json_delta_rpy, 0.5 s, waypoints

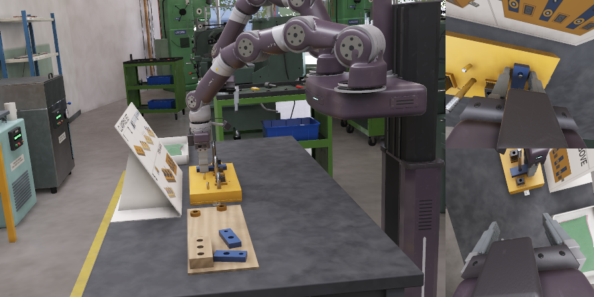R 411 -338 202, 7 48 -87, 100 -3 6, 94. L 487 -136 47, 0 0 -100, 5 -100 0, 42. Base. Camera 445 1486 506, -2 -97 -24, -100 3 -6

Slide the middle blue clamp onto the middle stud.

{"right": {"position": {"x": 0.0, "y": 0.1, "z": 0.1}}, "left": {"position": {"x": -0.9, "y": 7.2, "z": 79.2}, "rotation": {"roll": -0.1, "pitch": 0.1, "yaw": 0.0}}, "base": {"forward": -0.2, "left": 0.0, "turn_left": 0.0}}
